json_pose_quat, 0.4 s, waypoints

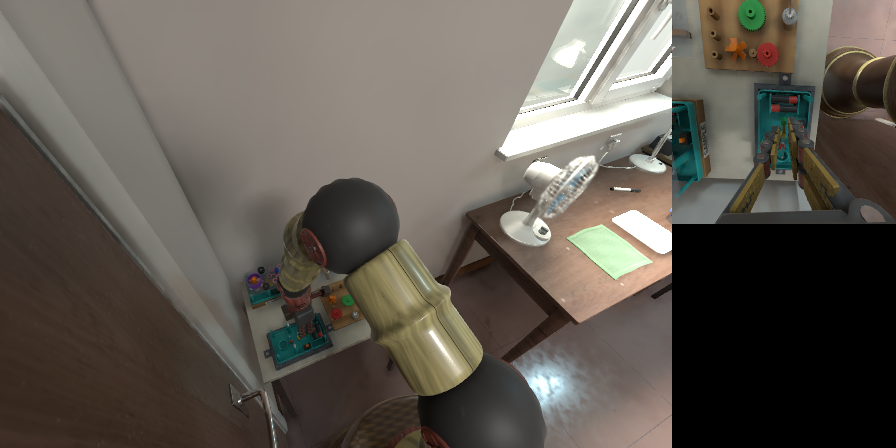R 440 212 83, -1 -1 -100, -95 -32 1, 13. Camera 55 181 977, 66 -12 -74, -17 -99 0
{"arm": {"position": [0.440, 0.212, 0.083], "rotation": [0.005, 0.812, -0.583, -0.001], "gripper": 0.013}}

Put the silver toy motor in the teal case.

{"arm": {"position": [0.442, 0.202, 0.142], "rotation": [0.004, 0.810, -0.587, 0.000], "gripper": 0.035}}
